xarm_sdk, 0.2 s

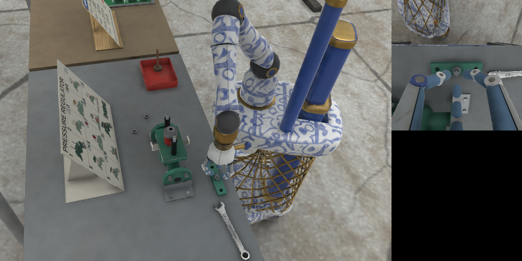R 179 396 60, 0 0 -100, 9 100 0, 28, tips 0 -22 146, 19 11 146, -19 11 146. Base. Camera 221 1095 1063, 4 -65 -76, -99 -14 7
arm.set_servo_cartesian([178.9, 395.5, 60.0, 179.8, -0.2, 174.7])
arm.set_gripper_position(167)
arm.move_thumb(0.0, -21.9, 146.1)
arm.move_index(19.1, 11.0, 146.4)
arm.move_middle(-19.0, 11.2, 146.3)
base.move(0.0, 0.0, 0.0)

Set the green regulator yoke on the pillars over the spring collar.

arm.set_servo_cartesian([178.9, 395.7, 42.7, 179.8, -0.2, 174.7])
arm.set_gripper_position(153)
arm.move_thumb(0.0, -20.9, 146.1)
arm.move_index(17.1, 10.0, 146.4)
arm.move_middle(-18.2, 10.9, 146.6)
base.move(0.1, 0.0, 0.0)
